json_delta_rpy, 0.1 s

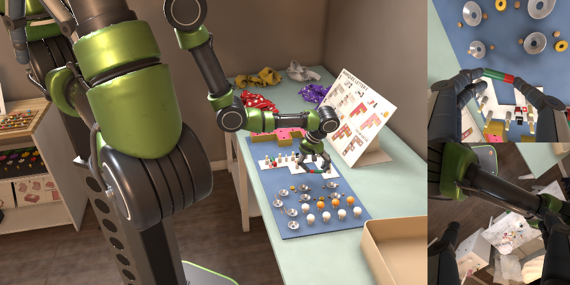R 233 -343 1600, 0 0 -100, 100 0 0, 126, tips 0 -75 146, 12 74 147, -12 74 147. L 440 450 871, 20 11 -97, -94 -27 -22, 43, tips 0 31 146, 12 -31 147, -12 -26 146. Base. Camera 625 -626 1736, -42 71 -56, 89 45 -9

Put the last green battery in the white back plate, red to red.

{"left": {"position": {"x": -6.7, "y": 6.7, "z": 1.6}, "rotation": {"roll": -1.6, "pitch": -0.9, "yaw": 9.0}, "grip": 0.21, "thumb": {"thumb_x": 0.0, "thumb_y": -1.0, "thumb_z": -0.1}, "middle": {"middle_x": 0.0, "middle_y": 1.3, "middle_z": 0.0}}}
